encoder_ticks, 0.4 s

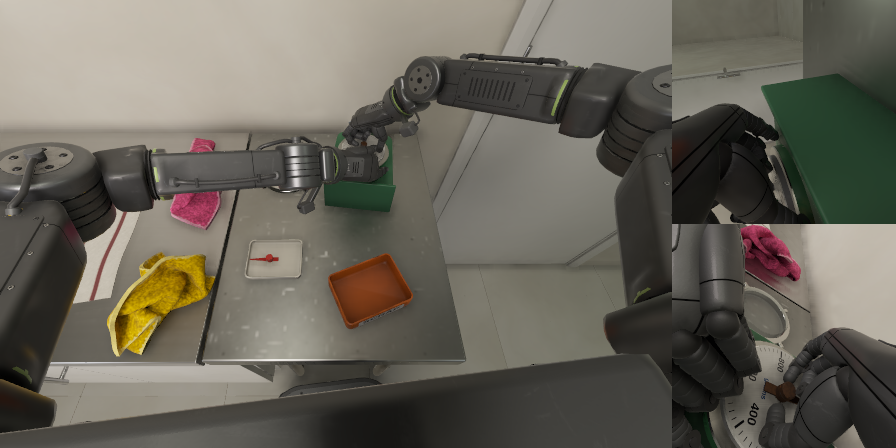R joints 91 37 -107 79 114 -40 -32, 600 -122 94, 0 1 -100, 48 88 1, 12, tips 14 22 91, 15 56 91, 5 37 62, -8 34 56, -18 33 50. L joints 78 19 -102 93 33 -23 -11, 554 -111 86, 75 -19 -63, 24 97 -1, 61, tips 11 10 102, 12 -90 103, 5 -36 63, -8 -34 56, -18 -33 50. Torso joints 763. Base. Head -6 57. Camera 121 -8 549, 54 -6 -84, -11 -99 0
3084,2474,828,2943,3342,1594,1685,12,14,22,91,15,56,91,5,37,62,-8,34,56,-18,33,50,2941,2261,889,3110,2419,1782,1924,61,11,10,102,12,-90,103,5,-36,63,-8,-34,56,-18,-33,50,763,0,0,2048,1975,2698

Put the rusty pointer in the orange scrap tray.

3082,2473,829,2939,3344,1593,1682,5,14,27,91,15,51,91,5,37,62,-9,34,56,-18,33,50,2939,2257,883,3101,2423,1784,1922,46,15,6,103,20,-85,106,5,-36,63,-8,-34,56,-18,-33,50,762,0,0,2048,1976,2698
